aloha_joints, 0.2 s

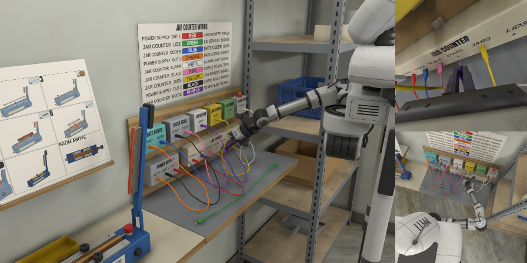R joints 92 108 -106 118 -108 26 59, 746 -232 96, 71 8 -70, -17 -94 -28, 11. Torso joints 622. Base. Camera 174 1096 654, 45 -83 -32, -88 -47 -1
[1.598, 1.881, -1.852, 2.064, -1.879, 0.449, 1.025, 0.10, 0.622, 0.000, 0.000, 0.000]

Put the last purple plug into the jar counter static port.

[1.573, 1.880, -1.861, 2.031, -1.844, 0.439, 0.988, 0.00, 0.622, 0.000, 0.000, 0.000]
